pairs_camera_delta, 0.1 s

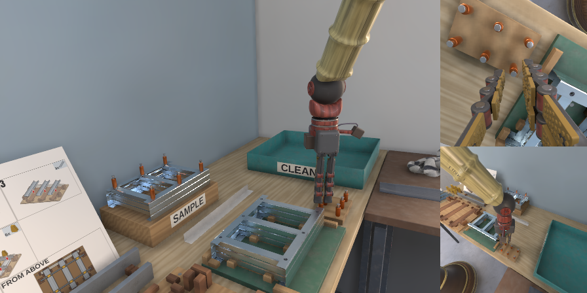R 269 123 793, 5 96 29, -7 29 -95, 23. Base. Camera 431, -7 -95 -30

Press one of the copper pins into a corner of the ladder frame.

position x=+3 y=+17 z=+5 rotation rx=+0.1 ry=+0.1 rz=-0.4 grip=-2
